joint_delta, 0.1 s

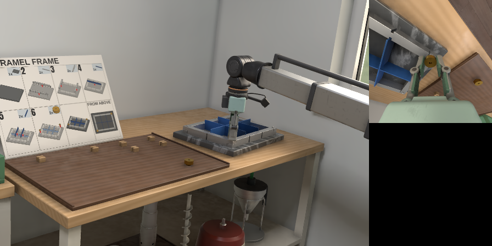R joints 2 96 167 167 0 -96 -45, 839 -30 65, 0 0 -100, -68 74 0, 27. Torso joints 578. Base. Camera -150 1242 521, 67 -70 -26, -70 -70 9

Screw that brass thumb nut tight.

R500500500500500499500473 B500500500
